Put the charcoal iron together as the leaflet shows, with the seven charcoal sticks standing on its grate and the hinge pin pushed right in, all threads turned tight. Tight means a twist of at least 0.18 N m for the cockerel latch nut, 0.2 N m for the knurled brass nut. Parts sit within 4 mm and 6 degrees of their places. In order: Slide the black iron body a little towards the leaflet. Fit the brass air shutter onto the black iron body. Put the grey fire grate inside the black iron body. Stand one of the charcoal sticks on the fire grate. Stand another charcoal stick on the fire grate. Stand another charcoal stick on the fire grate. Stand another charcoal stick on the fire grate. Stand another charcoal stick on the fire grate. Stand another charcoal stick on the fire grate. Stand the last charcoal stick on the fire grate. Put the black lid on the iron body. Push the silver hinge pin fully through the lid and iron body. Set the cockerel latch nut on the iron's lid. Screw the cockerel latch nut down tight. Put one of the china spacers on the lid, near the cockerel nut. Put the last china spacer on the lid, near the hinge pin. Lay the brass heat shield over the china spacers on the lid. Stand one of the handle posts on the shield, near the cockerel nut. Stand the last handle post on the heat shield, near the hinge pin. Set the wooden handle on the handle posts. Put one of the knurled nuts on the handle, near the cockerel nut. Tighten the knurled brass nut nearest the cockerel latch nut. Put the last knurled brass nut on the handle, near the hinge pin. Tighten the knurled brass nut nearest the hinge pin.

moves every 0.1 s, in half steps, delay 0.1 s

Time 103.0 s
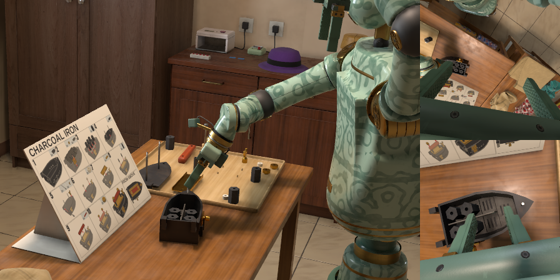C519 R495682688451587496516513598042e545644759 L565570625495600500499500400110e595549567

R482508633504516500500e537494587
R480506634504516500500e540492583
R482506633504516500500
R481506631504516498500
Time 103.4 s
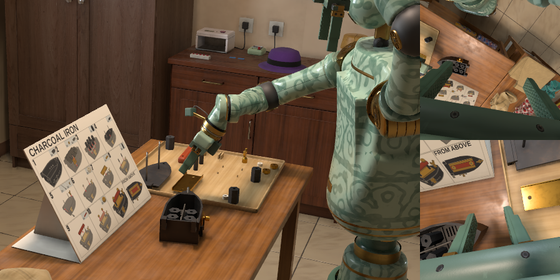C519 R491684717451587504527511596042e553642778 L565570625495600500499500400110e595549567

R482506633505514497500
R482506633506514499500
R481506631504516500500
R481506631504516500500
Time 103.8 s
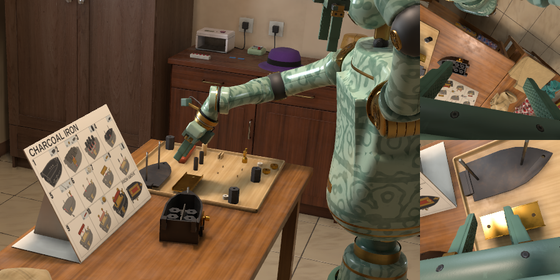C519 R487685745453587512537507593042e562638793 L565570625495600500499500400110e595549567

R481504631504516500500
R483504630504516498500
R483506632504514498500
R482504633504514500500
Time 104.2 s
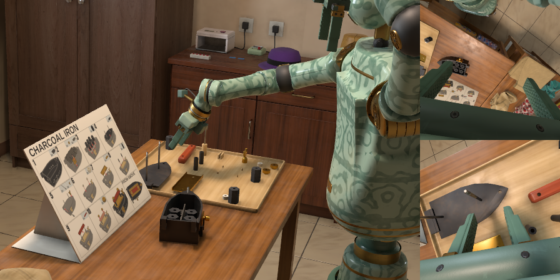C519 R483687773456587520548504588042e569633801 L565570625495600500499500400110e595549567

R482504633504516500500
R483504630504516500500
R484504628504514498500
R484504623504514498500
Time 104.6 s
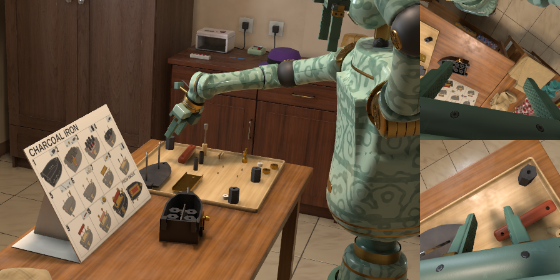C519 R479689802459587527558502582042e571630804 L565570625495600500499500400110e595549567

R486502604504512500500
R489502574503510501500
R493502541503506501500
R496498515
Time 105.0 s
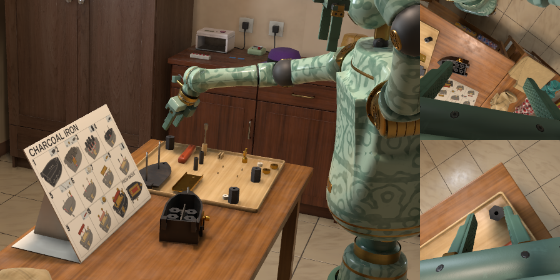C519 R476690824463587531564500576042e568630802 L565570625495600500499500400110e595549567

hold
hold
R502500499
R503502496498500501500
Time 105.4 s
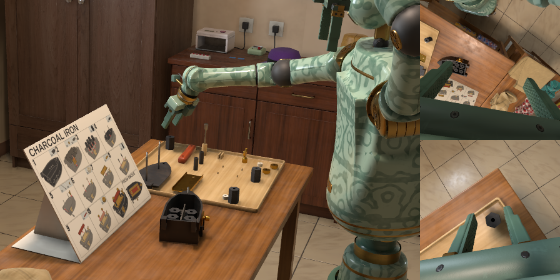C519 R475690826463587533565499576042e567630802 L565570625495600500499500400110e595549567

R507502492496498500500
R507508492496498500500
R505520496497500499500
R501530497
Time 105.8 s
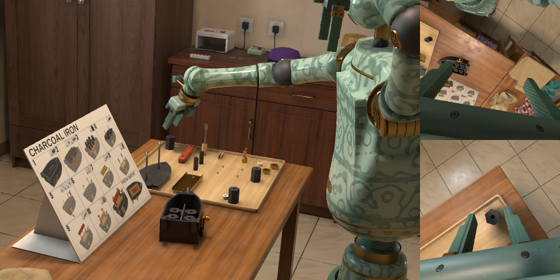C519 R476691825463588531565501576042e569630803 L565570625495600500499500400110e595549567

R500536500
R500534500
R500528500
R500518500
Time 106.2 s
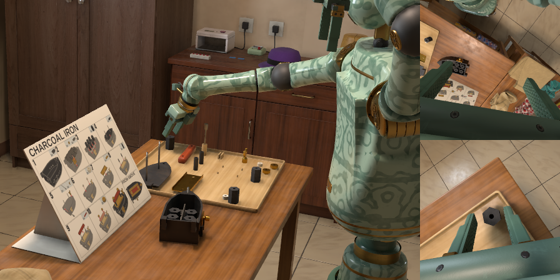C519 R476698824463588530565501576042e567633800 L565570625495600500499500400110e595549567

R501508497
R502502499
hold
R501500502500500500480
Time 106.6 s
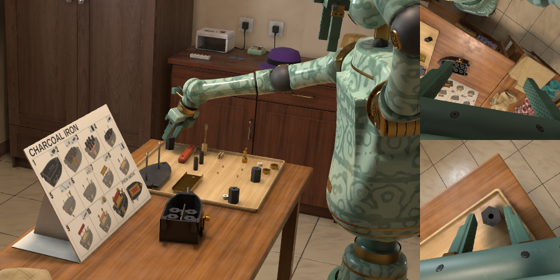C519 R476701824463588530565501576042e567634800 L565570625495600500499500400110e595549567

hold
hold
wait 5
R501498497
hold
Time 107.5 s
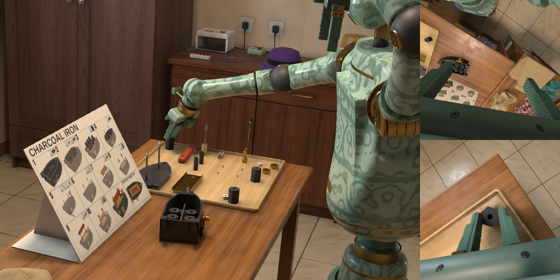C519 R476701824463588530565501576026e567634799 L565570625495600500499500400110e595549567

hold
hold
R502476499
R501450497
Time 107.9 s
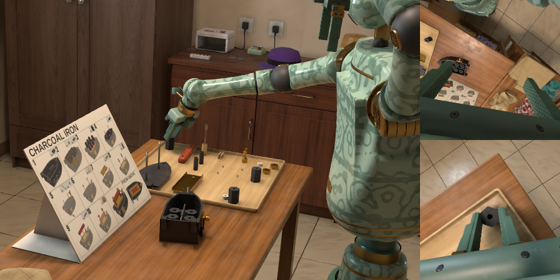C519 R477700824463588530565501576026e567634800 L565570625495600500499500400110e595549567

R501420488498498501500
R502404472498496501500
R506424435498492501500
R509456398497488499500
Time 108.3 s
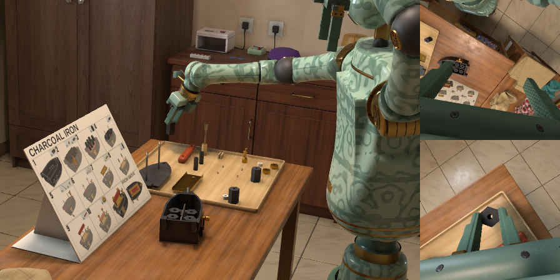C519 R477683820462588529563502578026e570628804 L565570625495600500499500400110e595549567

R509482376496486500500
R510496369496484502500e496502497
R510502369496484502500
R510500369496484500500
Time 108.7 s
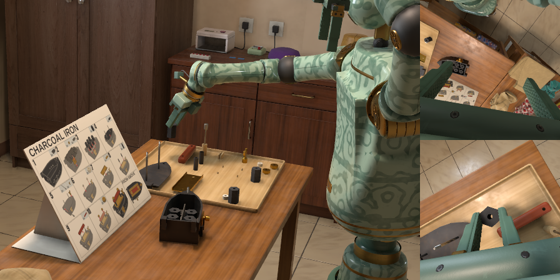C519 R479680794458587524555504584026e571628805 L565570625495600500499500400110e595549567

R510502369496484500500
R510502369496484500500
R510500369496484500500
R510500369496484502500
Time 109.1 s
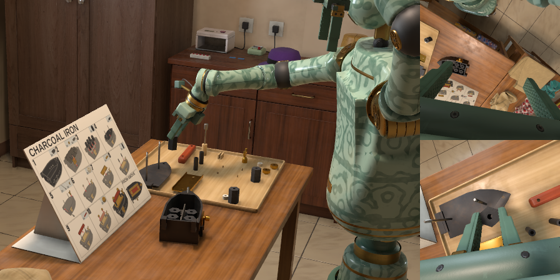C519 R481680767455588516545507589026e566631801 L565570625495600500499500400110e595549567

R511502370496484502500
R511500370496484500500
R511500370496484500500
R511498370496484502500
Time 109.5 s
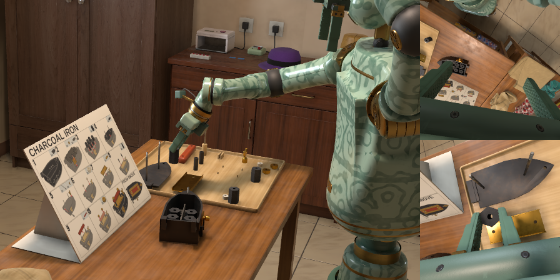C519 R483680739453588508534509594026e558636791 L565570625495600500499500400110e595549567

R512500372496484502500
R512500372495484503500
R512500372494484501500
R510498373496484500500
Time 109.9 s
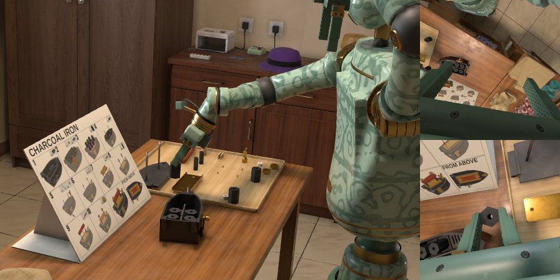C519 R486680711451587500522513597026e550639776 L565570625495600500499500400110e595549567

R510498378496484502500
R511498388496486502500
R510502415496488502500
R507502446498492501500
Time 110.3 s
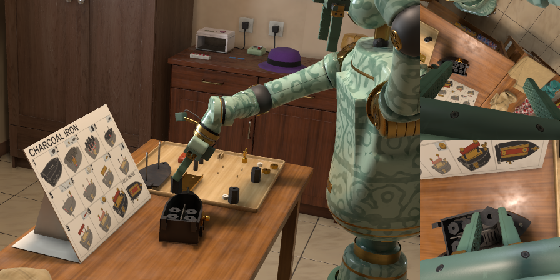C519 R488680686451587493512515598026e543641758 L565570625495600500499500400110e595549567

R503502474
hold
hold
hold
hold
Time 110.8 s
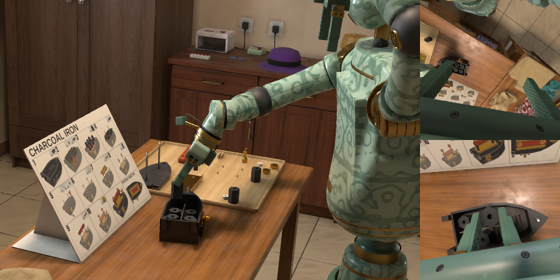C519 R488680681451587491509515598026e542641753 L565570625495600500499500400110e595549567

R501516502
R502534504
R502544504
R501544502
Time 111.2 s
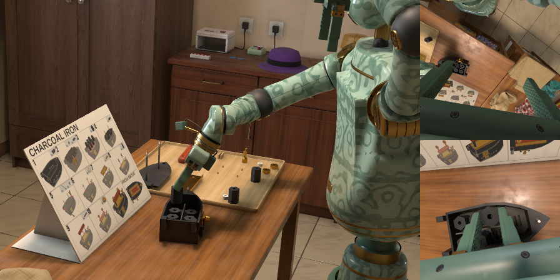C519 R488685681452587491510515598026e543643753 L565570625495600500499500400110e595549567

R501542502
R502538499
R500528500
R502518499
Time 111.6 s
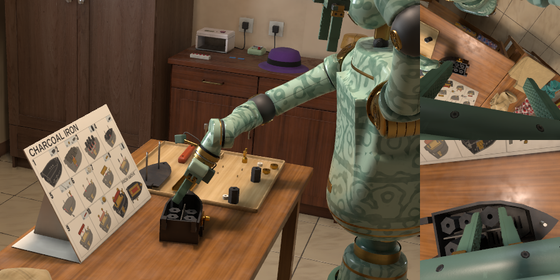C519 R488694681451587491510515598026e545646753 L565570625495600500499500400110e595549567

R503508501
hold
R501500502
R500500500
R500500500500500500513
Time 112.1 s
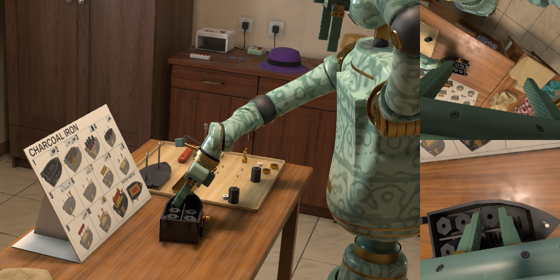C519 R489696682451587491510515598026e546647753 L565570625495600500499500400110e595549567

hold
hold
hold
R500496500
R502476499
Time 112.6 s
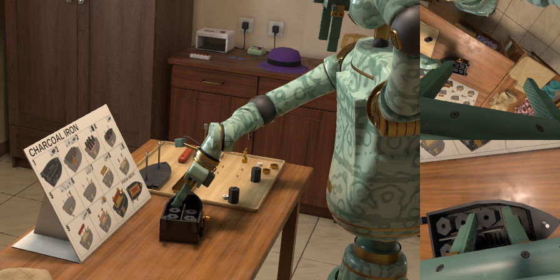C519 R488696681451587491510515598039e546647753 L565570625495600500499500400110e595549567

R507454505500504500500
R528442526502516499500
R551444551505532497503
R575472573509548496500
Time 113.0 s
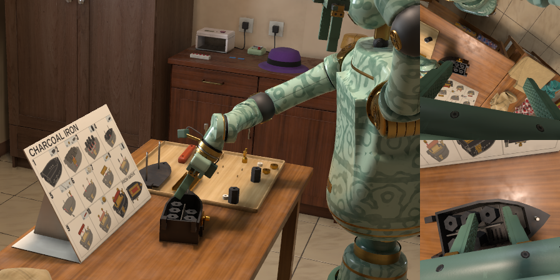C519 R491688684451587494514515598039e545645755 L565570625495600500499500400110e595549567

R591504587511558495500
R596520594510560493500
R598522593510560493500e503482543
R595522588510560493500e475432545
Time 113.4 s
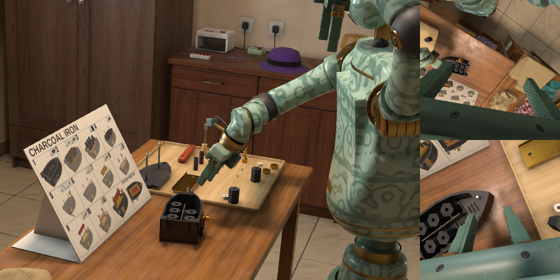C519 R508686701455588517550509586042e549648762 L565570625495600500499500400110e595549567

R588518582510556493500e463410538
R570514566507544492500e474430524
R548510544505530493500e487462515
R525504524504516494500
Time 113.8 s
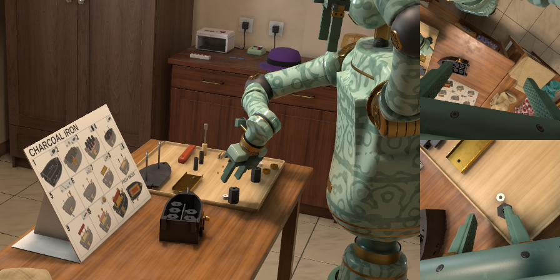C519 R526689717468588536578503563042e544635770 L565570625495600500499500400110e595549567

R511502508
hold
hold
R494502505499502503500
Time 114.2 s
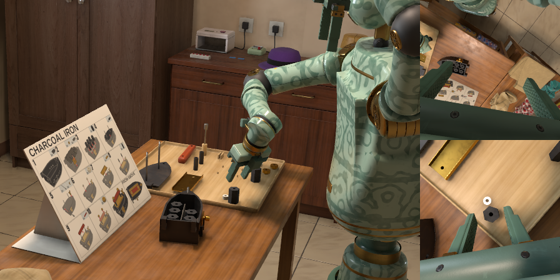C519 R529690720472588539582500557042e544633771 L565570625495600500499500400110e595549567

R487506511497502504500
R492520511
R498534505499500503500
R500538500
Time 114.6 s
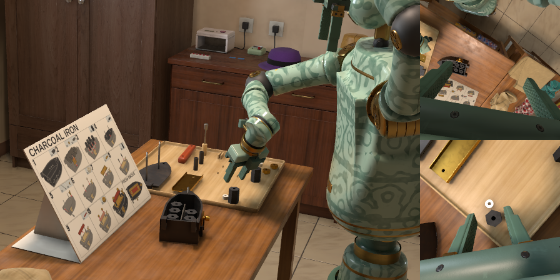C519 R527692722472588538583502556042e546635773 L565570625495600500499500400110e595549567

R500534500
R500522500
hold
hold
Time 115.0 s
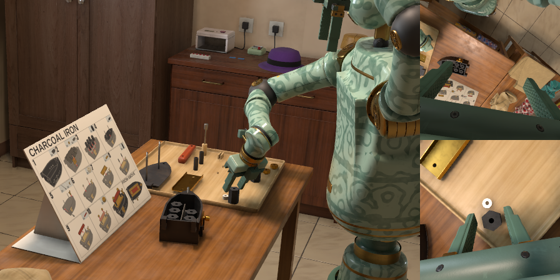C519 R527699722471588538583503556042e548640773 L565570625495600500499500400110e595549567

hold
R500498500500500500480
hold
hold
hold
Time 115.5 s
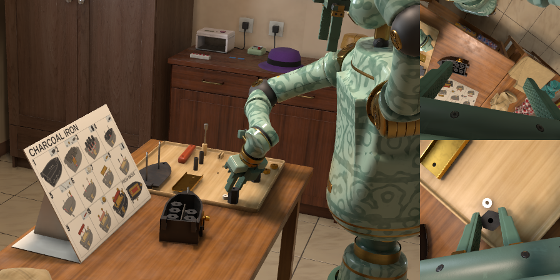C519 R527699722471588538583503556026e548640773 L565570625495600500499500400110e595549567

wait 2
R502476499
R499448498500498500500
R493418490500494500500
R483404473498484501500e461418488
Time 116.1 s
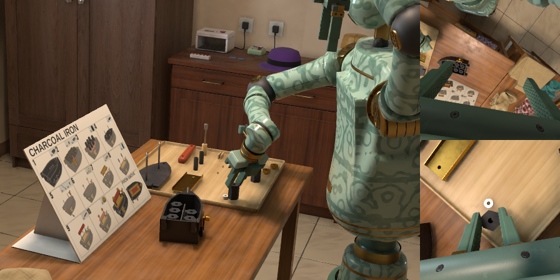C519 R527694721470588538582503557026e546636773 L565570625495600500499500400110e595549567

R455424439496464502500
R432460408494444505500
R419484390492434506500
R417494387490432507500
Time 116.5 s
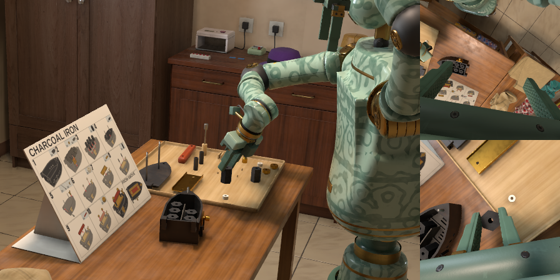C519 R518679709461588527565506575026e541629768 L565570625495600500499500400110e595549567

R422496389488432508500
R428498397488436508500
R448504423490452507500
R469510455494470505500
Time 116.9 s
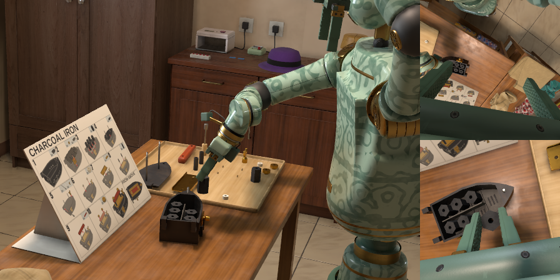C519 R502679686453588500524512596026e542639757 L565570625495600500499500400110e595549567

R486510480497486504500
hold
hold
hold
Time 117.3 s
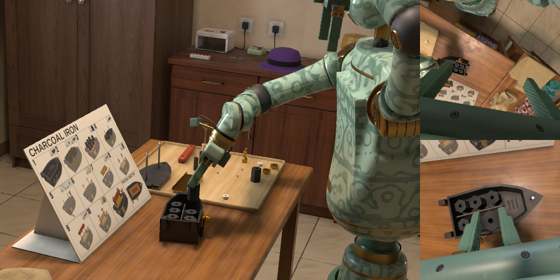C519 R498680680451587492511515598026e542640755 L565570625495600500499500400110e595549567

hold
hold
hold
R503500501
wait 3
R500516500500498500500
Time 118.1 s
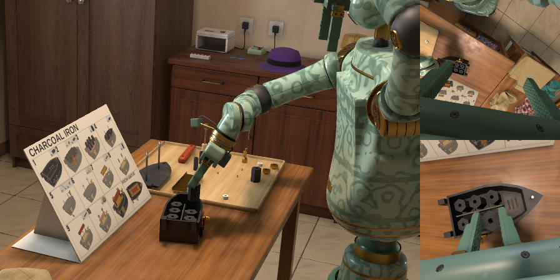C519 R498681680451587492511515598026e542640755 L565570625495600500499500400110e595549567

R501532502
R501542502
R498544501498500501500
R500542500
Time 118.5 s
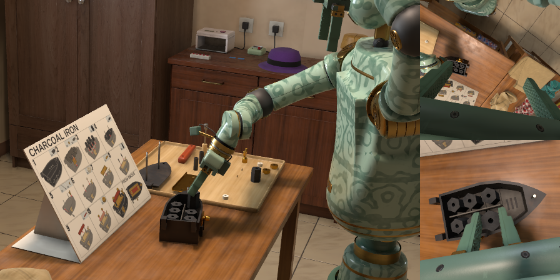C519 R498688680452587491510515598026e544643756 L565570625495600500499500400110e595549567

R501536502
R501526502
R500518500
hold
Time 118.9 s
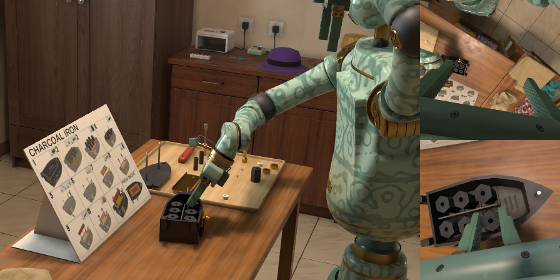C519 R498695681451587491510516598026e546646756 L565570625495600500499500400110e595549567

hold
hold
R503500501500500500513
hold
R500500500
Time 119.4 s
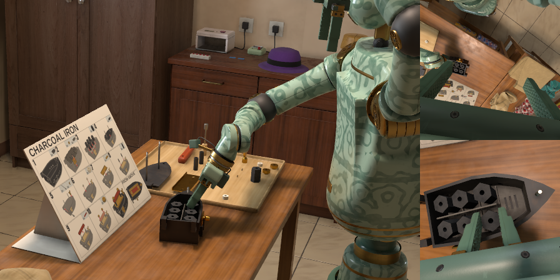C519 R498695680451587491510516598026e546647755 L565570625495600500499500400110e595549567

hold
hold
hold
R500496500
R503476501
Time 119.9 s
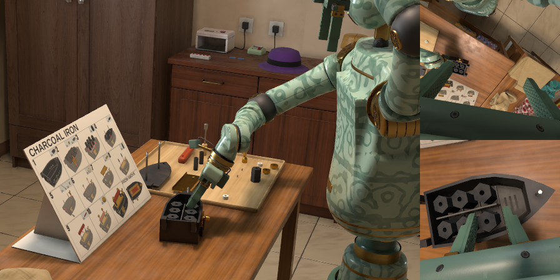C519 R498696680451587491510516598039e546647755 L565570625495600500499500400110e595549567

R503452505500504500500
R510436522500524500500
R519438540501548497503
R526462554503564496500
